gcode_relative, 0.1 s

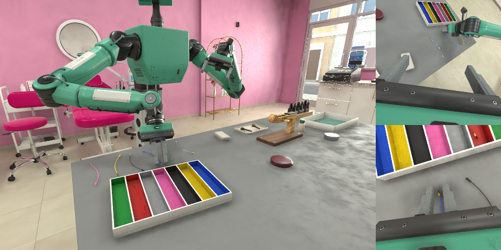R 582 -370 19, 51 -23 -83, -42 -91 -1, 18. L 462 36 283, 31 -76 -58, -79 -54 30, 110. Camera 1074 -680 313, -72 63 -29, 66 75 -2

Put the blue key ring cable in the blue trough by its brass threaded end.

T1 G91 G1 X-0.2 Y0.0 Z-2.7
